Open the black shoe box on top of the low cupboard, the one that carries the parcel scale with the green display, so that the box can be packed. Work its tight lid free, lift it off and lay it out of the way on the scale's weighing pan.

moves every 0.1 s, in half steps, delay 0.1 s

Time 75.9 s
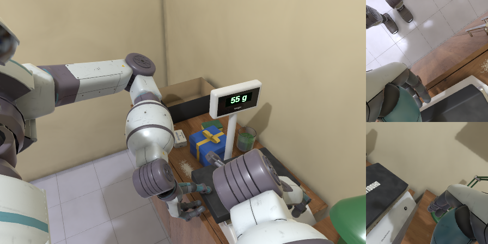C538 R545633333500600501589500545119t521486652i530630654m506630655e531590204 L511674376584541537536409519047t521476654i530409654m506408654e454607463

L492500496
L488496494
L483490491
L481478482
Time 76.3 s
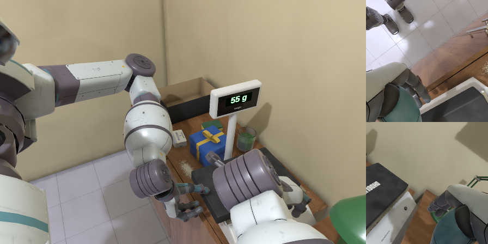C538 R545633333500600501589500545119t521486652i530630654m506630655e531590204 L508673375584541536536409519047t521476654i530409654m506408654e454608463

L485466471
L490448460
L493436452
L494430446
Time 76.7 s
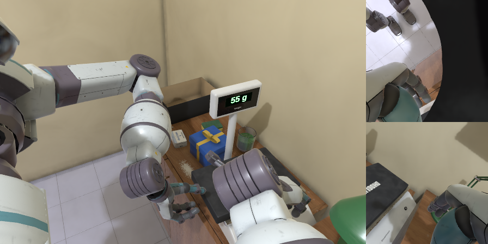C538 R545633333500600501589500545119t521486652i530630654m506630655e531590204 L505663367584541536536409519047t521476654i530409654m506408654e462606457

L495430448e565464453
L494440456e564438459
L496456468e554428466
L498478481e534452479
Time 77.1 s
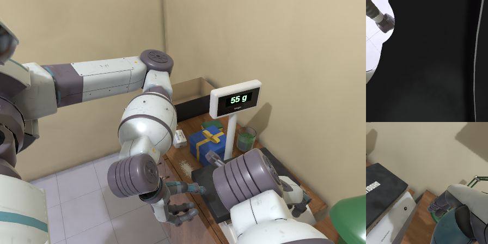C538 R545633333500600501589500545119t521486652i530630654m506630655e531590204 L503650357584541536536409519047t521476654i530408654m506408654e475595448

L501492494e514480492
hold
hold
hold
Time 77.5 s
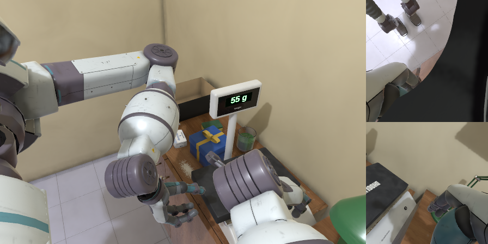C538 R545633333500600501589500545119t521486652i530630654m506630655e531590204 L503649357584541537536409519047t521476654i530408654m506408654e477592447

hold
hold
L500500500
hold
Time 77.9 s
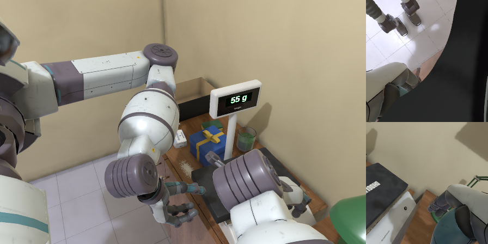C538 R545633333500600501589500545119t521486652i530630654m506630655e531590204 L503649356584541537536409519047t521476654i530408654m506408654e477592447

hold
hold
hold
hold
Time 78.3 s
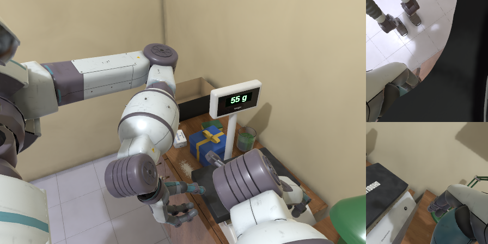C538 R545633333500600501589500545119t521486652i530630654m506630655e531590204 L503649356584541537536409519047t521476654i530408654m506408654e477592447

hold
hold
hold
hold
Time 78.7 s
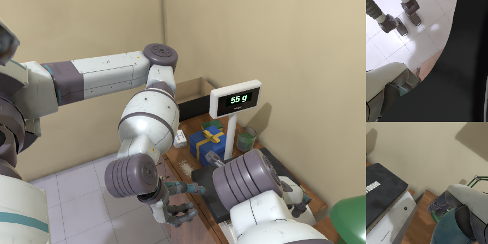C538 R545633333500600501589500545119t521486652i530630654m506630655e531590204 L503649356584541537536409519047t521476654i530408654m506408654e477592447

done
